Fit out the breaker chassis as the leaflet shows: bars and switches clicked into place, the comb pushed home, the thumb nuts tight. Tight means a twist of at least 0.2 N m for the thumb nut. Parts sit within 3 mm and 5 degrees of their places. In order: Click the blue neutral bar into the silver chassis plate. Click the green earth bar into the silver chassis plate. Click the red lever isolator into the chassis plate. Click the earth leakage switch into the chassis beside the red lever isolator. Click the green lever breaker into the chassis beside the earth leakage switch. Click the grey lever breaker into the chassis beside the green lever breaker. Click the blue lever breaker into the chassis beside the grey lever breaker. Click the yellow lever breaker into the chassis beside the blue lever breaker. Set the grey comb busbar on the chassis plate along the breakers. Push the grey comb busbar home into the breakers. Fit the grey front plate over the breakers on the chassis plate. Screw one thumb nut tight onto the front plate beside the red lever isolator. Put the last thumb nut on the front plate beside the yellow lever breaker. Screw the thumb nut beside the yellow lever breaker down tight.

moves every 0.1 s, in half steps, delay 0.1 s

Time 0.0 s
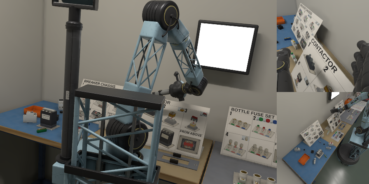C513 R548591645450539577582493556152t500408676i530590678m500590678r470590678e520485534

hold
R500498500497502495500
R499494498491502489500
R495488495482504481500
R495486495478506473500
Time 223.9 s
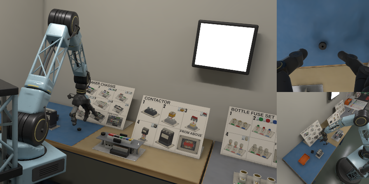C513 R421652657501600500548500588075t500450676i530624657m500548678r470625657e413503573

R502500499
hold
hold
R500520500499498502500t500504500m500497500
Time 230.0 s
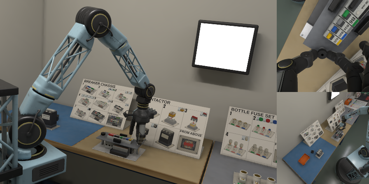C513 R515647595500600501482499598018t500477675i530594676m500518677r470594677e453499536

R500510500500502500500
R501506498500516500500
R501502498500534500500
R500502500500560500500
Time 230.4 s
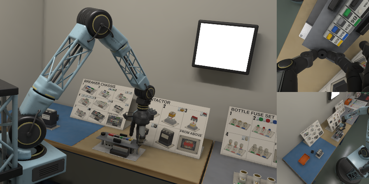C513 R515649594500600501486499599018t500477675i530594676m500518677r470594677e454499537

R500502500500580500500
R500502500500592500500
R500502500500594500500
R500502500500594500500
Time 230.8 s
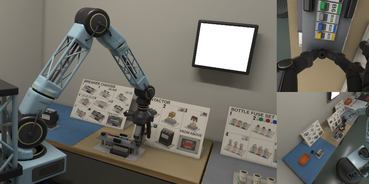C513 R515649594500600501536499593018t500477675i530594676m500518677r470594677e450499541

R499502502500594500500
R499502502500594500500
R499502502500588500500
R499498502500556500500
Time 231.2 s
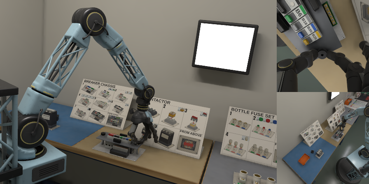C513 R515649594501600501581499558018t500477675i530594676m500518677r470594677e446499546

R499496502500524500500
hold
R499496504
hold
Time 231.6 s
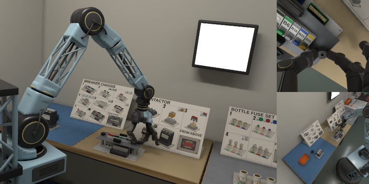C513 R515649594501600500596499528018t500477675i530594676m500518677r470594677e444499548

hold
R500500500
hold
hold
hold
R500500500
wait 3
Rt500525489m500462479
Rt500507498m500488496
Rt500499500m500500501
Rm500501500
hold
Rt500500499m500500499
Rt500498500i500504498m500503500r500504498
Rt500497500m500503500
hold
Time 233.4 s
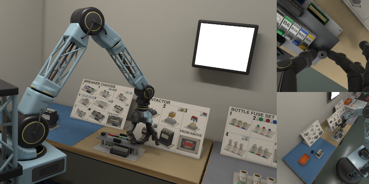C513 R515649594501600500596499528024t500474675i530595676m500521678r470595677e445499548

Ri500505498r500505498
R500498500500496500500t500500501i500515492m500502500r500515491
R498490501500482500500t500501500i500516491r500516490
R498482501500464500500i500515490r500519487
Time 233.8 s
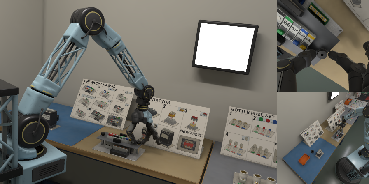C513 R515649594501600500595499530029t500472676i530606670m500524678r470605671e445499548

R498486499500442500500i500512491r500514490
R498494499498422499500i500510493r500510492
R500500500498414499500i500508494r500505495
R500502500500418500500i500505496r500503497
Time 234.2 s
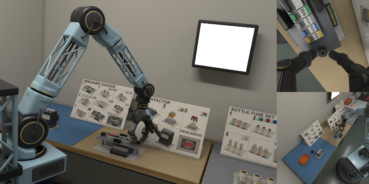C513 R515646594501600500573499569029t500473676i530622659m500525678r470622659e445498544

R500508500499434502500
R499514502499454502500i500504497
R499510510500476500500
R495502517i500503497
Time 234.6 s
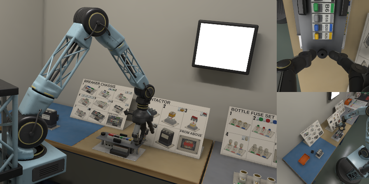C513 R515648595500600500538500593029t500473676i530623658m500525678r470624657e449499541

R482498526
R469500523
R464500488
R473500453t500503500
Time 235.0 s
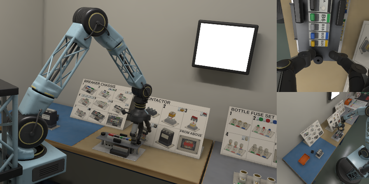C513 R511648598500600501537499593030t500471676i530625657m500525678r470625657e448499542

R509498453t500501500
R539500471
R556500478
R558500476
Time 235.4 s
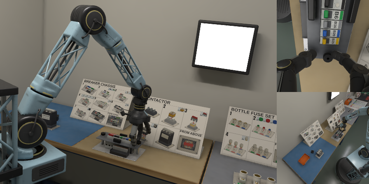C513 R511648592501600501536499593035t500473676i530625657m500531679r470624657e447497539

R548500513m500489498
R530502556m500490498
R497502557m500498500
R464500532
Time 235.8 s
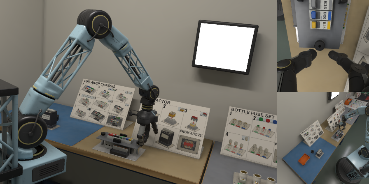C513 R521648596500600501537499593027t500473676i530625657m500523678r470624657e453500541

R444498524
R439500527t500506499
R448500492t500510498m500501500
R469500446t500510498
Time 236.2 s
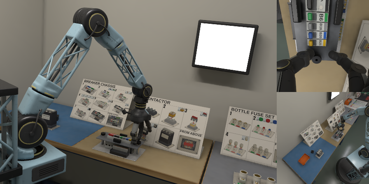C513 R511648600501600501537499593032t500469677i530625657m500524678r470624657e449499543

R506498441t500503499
R538500467t500499500
R556502478
R560500477
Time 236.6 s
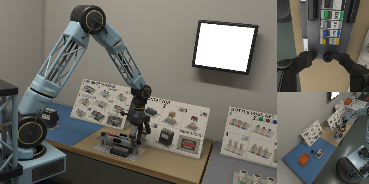C513 R511648592501600501536499593033t500474676i530625657m500530679r470624657e447497539

R549500511m500490498
R530500556m500491498
R494502559m500498499
R462500533
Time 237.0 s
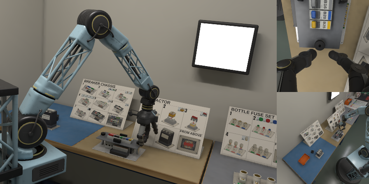C513 R521648594500600501537499593028t500473676i530625657m500524678r470624657e453500541

R442498524t500502500
R439500525t500506499m500501501
R451500491t500510498
R469500446t500510498
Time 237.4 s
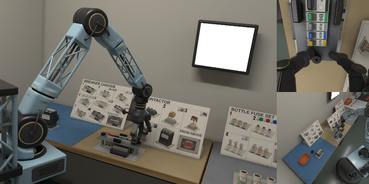C513 R512648599500600501537499593034t500467677i530625657m500524678r470624657e449499543

R506498441t500503499
R538500467t500499500
R556502478t500498500m500499499
R558502476m500494498
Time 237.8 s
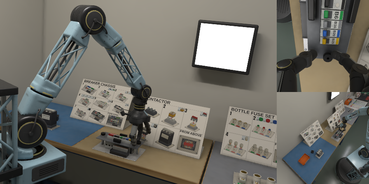C513 R512648592501600501536499593035t500474676i530625657m500532680r470624657e447497539

R549500511m500490497
R530500556m500490497
R494500559m500498500
R462500533
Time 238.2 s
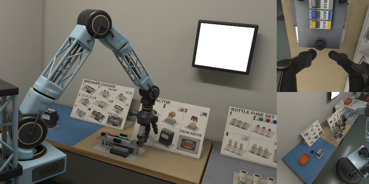C513 R521648594500600501537499593028t500473676i530625657m500524677r470624657e453500541

R444498524m500502501
R441500525t500507499
R451502491t500510498
R469500446t500510498
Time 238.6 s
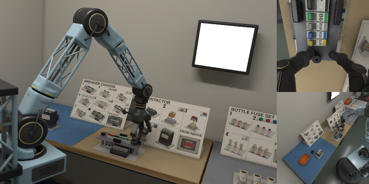C513 R511648599501600500537499593032t500469677i530625657m500524678r470624657e449499543

R506498441t500503499
R531500469t500500501
R534502490t500498501
Rm500494499
